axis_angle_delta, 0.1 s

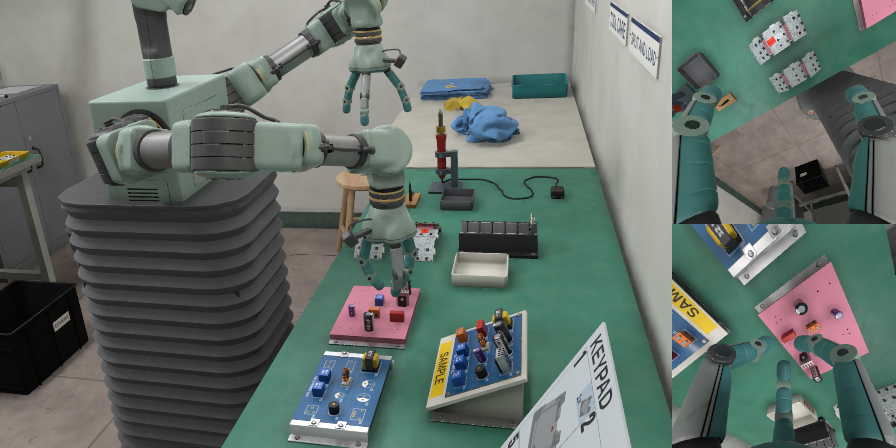R 531 -213 100, 0 0 -100, -43 90 0, 28, tips 0 -22 147, 19 11 147, -19 11 147. L 417 213 311, 0 0 -100, 0 -100 0, 142, tips 0 82 147, 71 -41 147, -71 -41 147. Base. Camera 753 -1245 637, -27 89 -37, 96 26 -8

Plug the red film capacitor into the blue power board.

right position: 0.0 0.2 0.0; rotation: 0.00 0.01 1.00 9.0; gripper: 2.6; thumb: 0.0 0.1 0.0; index: -0.1 -0.1 0.0; middle: 0.1 0.0 0.0
left position: 0.0 0.0 0.0
base: 0.0 0.0 0.0
